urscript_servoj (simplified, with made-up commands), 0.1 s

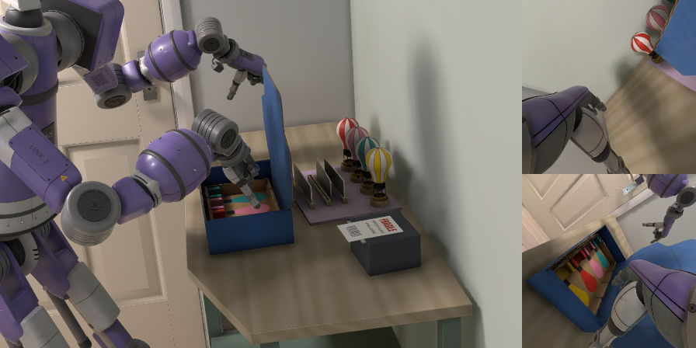R joints 59 13 -57 96 -120 67 118, 428 124 132, 38 17 -91, -41 91 0, 72, tips 15 -12 123, 15 105 124, 6 44 75, -10 40 66. L joints -7 45 45 116 24 -85 6, 292 603 198, -20 37 -91, -88 -48 0, 72, tips 15 12 123, 15 -106 124, 6 -44 75, -10 -40 66. Torso joints 497. Base. Camera 928 -1326 815, -29 88 -39, 96 28 -9
right: servoj([1.0233, 0.2187, -0.9959, 1.6705, -2.0868, 1.1742, 2.0562])
right: rq_move(65)
right: set_thumb([0.015, -0.012, 0.123])
right: set_index([0.015, 0.105, 0.124])
right: set_middle([0.006, 0.044, 0.075])
right: set_ring([-0.010, 0.040, 0.066])
left: servoj([-0.1248, 0.7834, 0.7781, 2.0231, 0.4160, -1.4752, 0.0967])
left: rq_move(64)
left: set_thumb([0.015, 0.012, 0.123])
left: set_index([0.015, -0.106, 0.124])
left: set_middle([0.006, -0.044, 0.075])
left: set_ring([-0.010, -0.040, 0.066])
set_torso([0.497])
set_base([0.000, 0.000, 0.0000])

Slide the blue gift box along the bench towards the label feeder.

right: servoj([1.0089, 0.2162, -1.0026, 1.6437, -2.0906, 1.1508, 2.0303])
right: rq_move(108)
right: set_thumb([0.015, 0.000, 0.125])
right: set_index([0.015, 0.093, 0.126])
right: set_middle([0.006, 0.043, 0.075])
right: set_ring([-0.010, 0.040, 0.067])
left: servoj([-0.1244, 0.7838, 0.7779, 2.0222, 0.4165, -1.4752, 0.0966])
left: rq_move(65)
left: set_index([0.016, -0.106, 0.124])
left: set_middle([0.006, -0.043, 0.075])
